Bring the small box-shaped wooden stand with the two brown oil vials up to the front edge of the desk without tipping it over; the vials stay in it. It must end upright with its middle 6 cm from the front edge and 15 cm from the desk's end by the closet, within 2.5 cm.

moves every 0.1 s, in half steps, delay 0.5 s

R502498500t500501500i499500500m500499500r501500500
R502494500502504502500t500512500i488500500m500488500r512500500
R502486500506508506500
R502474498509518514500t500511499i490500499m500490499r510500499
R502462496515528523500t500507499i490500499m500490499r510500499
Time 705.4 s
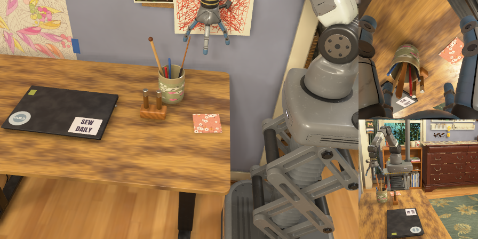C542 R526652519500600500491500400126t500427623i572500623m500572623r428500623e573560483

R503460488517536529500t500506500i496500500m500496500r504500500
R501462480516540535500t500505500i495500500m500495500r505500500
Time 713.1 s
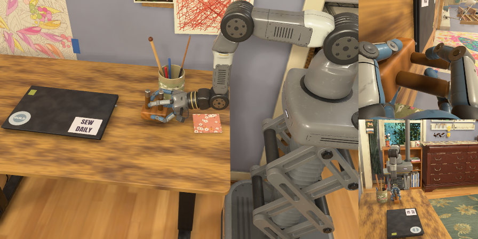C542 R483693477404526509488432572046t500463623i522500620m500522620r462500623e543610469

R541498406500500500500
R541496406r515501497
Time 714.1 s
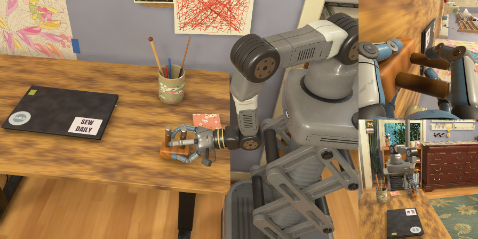C542 R502693430404526509488432572045t500463623i522500620m500522620r462500623e551610419

R502502498r515502497
R502504502r515502497
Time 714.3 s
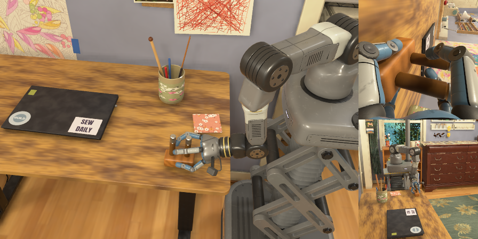C542 R505693423404526509488432572045t500463623i522500620m500522620r462500623e555610412

R502504502r515502497
Rr515502497
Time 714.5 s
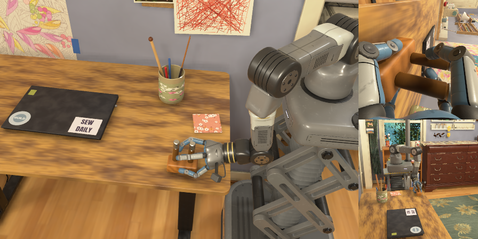C542 R506693419404527509488432572045t500463623i522500620m500522620r462500623e557610410

Rr515502497
Rr515502497
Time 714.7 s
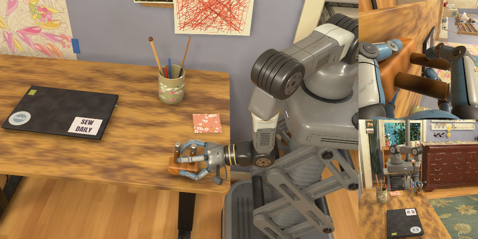C542 R507693419404526509488432572045t500463623i522500620m500522620r462500623e557610410

Rr515502497
Rt500507499r512502498
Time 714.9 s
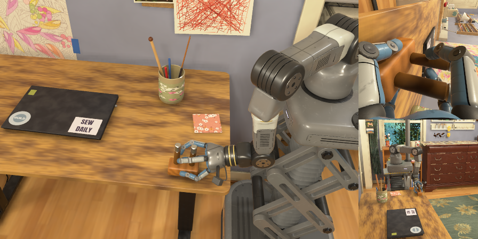C542 R507694419404527509488432572045t500463623i522500620m500522620r462500623e557611410

Rt500502500r504501500
Rt500499500i501500500m500501500r499500500
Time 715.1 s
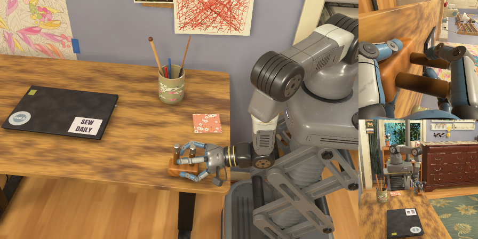C542 R507694419404527509488432572046t500463623i522500620m500522620r462500623e557611410

Rt500497500i503500500m500503500r497500500
Rt500495500i506500501m500506501r495500500
Rt500483500i525500503m500525503r483500500
Rt500483500i525500503m500525503r483500500
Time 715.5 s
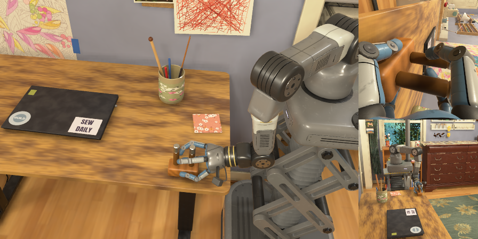C542 R507694419404527509488432572046t500463623i522500620m500522620r461500623e557611410

Rt500492500i521500502m500521502r492500500
Ri511500500m500511500r501500499
Rt500503500
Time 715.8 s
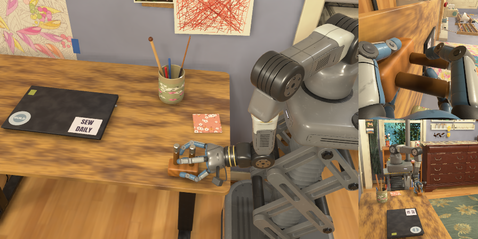C542 R507694419404527509488432572050t500461623i524500620m500524620r459500623e557611410

R502496502
R506488500500500494500r501500500
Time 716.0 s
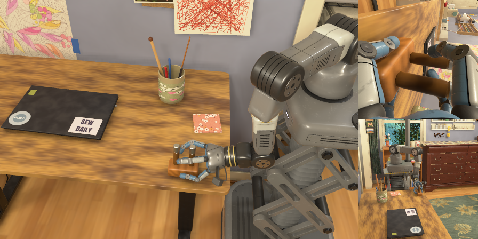C542 R507694419404527509488432572071t500451624i535500623m500535623r451500624e557611410

R514476499499500484500i501500500m500501500
R526458495497500474500
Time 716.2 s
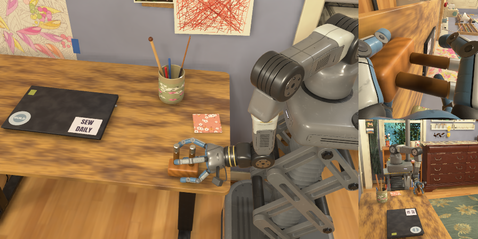C542 R507694419404527509488432572089t500446623i548500623m500548623r445500623e557611410

R537444490498500468500
R543436478498500468500
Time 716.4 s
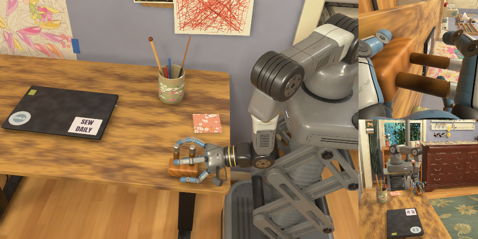C542 R507694419404527509488432572090t500448623i550500623m500550623r448500623e557611410

R542434468497500470500
R538438456497500476500
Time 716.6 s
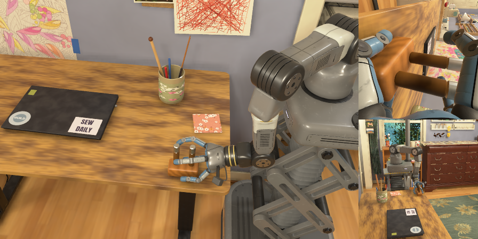C542 R507693418405530509486432572089t500448623i551500623m500551623r448500623e558606409

R533442446497500482500
R525450441499500488500
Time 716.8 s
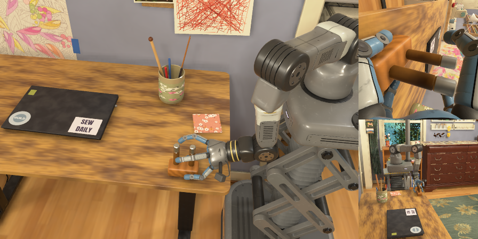C542 R510688418409540509478435573090t500448623i551500623m500551623r448500623e560594410

R517460443498498492500
R510472456
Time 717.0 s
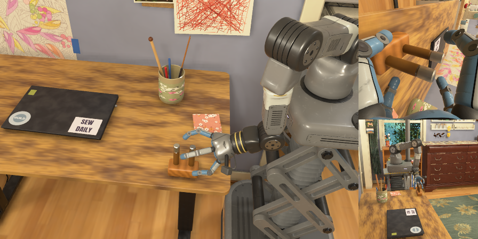C542 R515682415414551508471439573090t500448623i551500623m500551623r448500623e566582410

R505482470500500500500
R503492486
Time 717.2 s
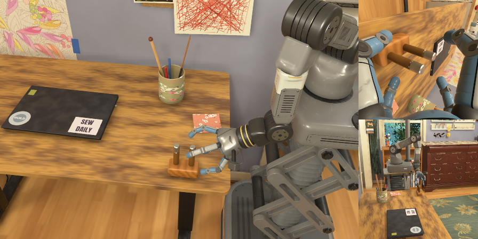C542 R519676409419558507466442574090t500448623i551500623m500551623r448500623e572573411

hold
hold
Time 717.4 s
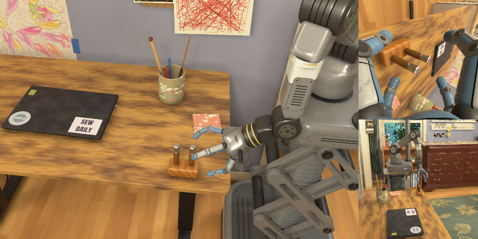C542 R522671403421561507463444574090t500448623i551500623m500551623r448500623e577569411

hold
hold
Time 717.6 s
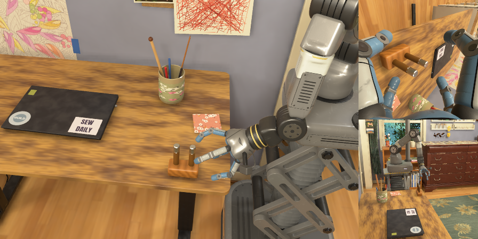C542 R522669398422562506462445574090t500448623i551500623m500551623r448500623e579568410

hold
R500498504
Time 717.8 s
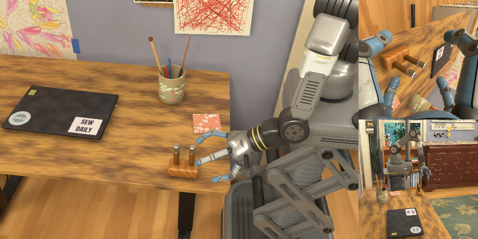C542 R523668397422562507462444574090t500448623i551500623m500551623r448500623e579568410

hold
hold
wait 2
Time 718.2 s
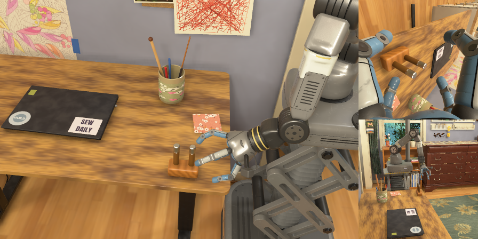C542 R522668397421562507462444574090t500448623i551500623m500551623r448500623e579568410

hold
hold
hold
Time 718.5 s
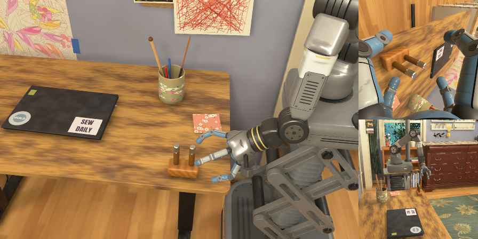C542 R522668397421562507462444574090t500448623i551500623m500551623r448500623e579568410

hold
hold
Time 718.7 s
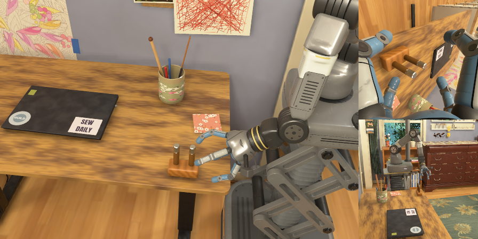C542 R522668397421562507462444574090t500448623i551500623m500551623r448500623e579568410

hold
hold
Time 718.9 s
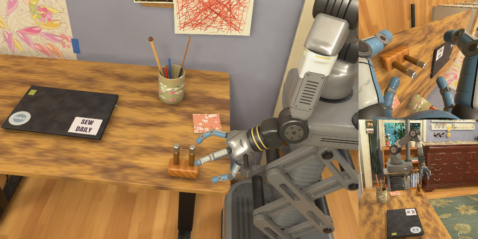C542 R522668397421562507462444574090t500448623i551500623m500551623r448500623e579568410

hold
hold
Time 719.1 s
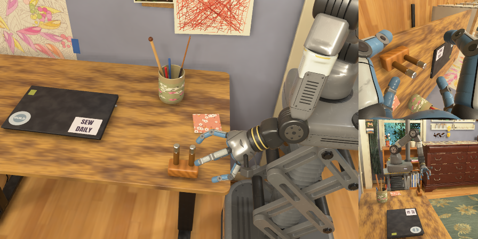C542 R522668397421562507462444574090t500448623i551500623m500551623r448500623e579568410

done
